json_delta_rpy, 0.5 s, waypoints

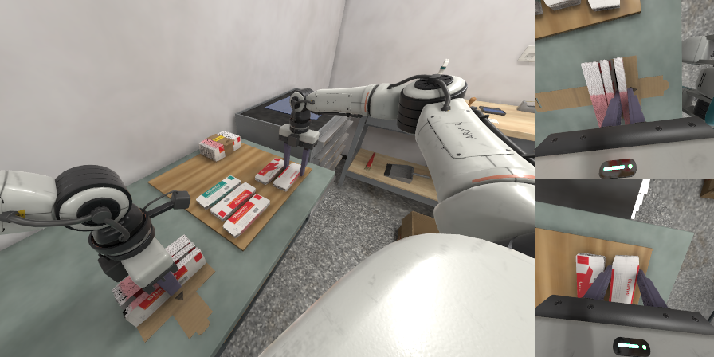R 532 -469 892, 0 0 -100, -94 -34 0, 57. L 379 27 904, 0 0 -100, -97 -26 0, 14. Base. Camera 139 -50 1313, 62 -46 -64, -59 -81 0

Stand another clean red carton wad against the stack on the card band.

{"right": {"position": {"x": -0.1, "y": -0.2, "z": 0.1}, "grip": 0.42}, "left": {"position": {"x": -5.3, "y": -0.4, "z": -2.8}, "rotation": {"roll": 0.1, "pitch": -0.1, "yaw": 0.0}, "grip": 0.23}, "base": {"forward": -0.1, "left": 0.0, "turn_left": 0.0}}
